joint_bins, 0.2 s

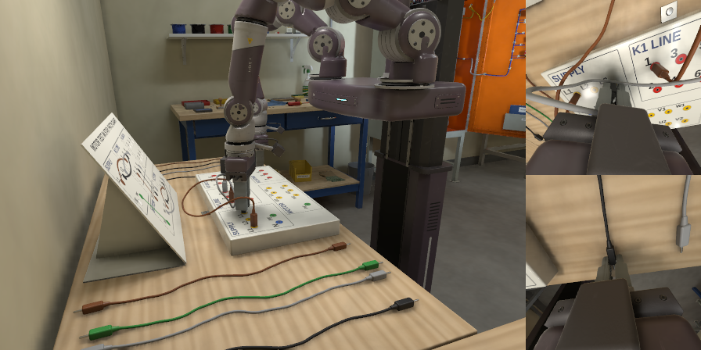R joints 40 47 42 103 -1 -13 -41, 253 -348 832, 0 0 -100, 3 -100 0, 12. L joints -11 60 6 102 -2 12 -16, 442 118 884, 0 1 -100, -49 -87 -1, 13. Torso joints 832. Base. Camera 635 876 1210, -29 -90 -31, -95 32 -3

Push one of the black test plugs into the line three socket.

128 128 128 128 128 128 128 0 128 128 128 127 131 129 125 72 128 128 128 128
